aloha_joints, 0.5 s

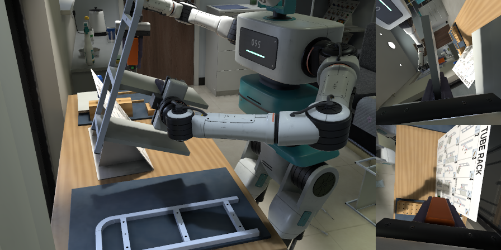R joints 111 74 -92 99 -82 102 -52, 436 -416 290, 9 2 -100, 98 -19 8, 42. L joints 78 45 -84 84 -6 60 -25, 483 19 346, -16 -99 0, 34 -5 -94, 12. Torso joints 354. Base. Camera 797 914 675, -37 -82 -43, -91 41 0
[1.353, 0.787, -1.469, 1.469, -0.109, 1.053, -0.435, 0.09, 1.942, 1.286, -1.605, 1.736, -1.433, 1.783, -0.913, 0.33, 0.354, 0.000, 0.000, 0.000]

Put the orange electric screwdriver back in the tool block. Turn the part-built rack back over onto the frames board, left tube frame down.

[1.456, 0.772, -1.615, 1.424, 0.033, 1.067, 0.079, 0.00, 1.868, 1.353, -1.712, 1.408, -1.514, 1.691, -1.316, 0.25, 0.355, 0.000, 0.000, 0.000]
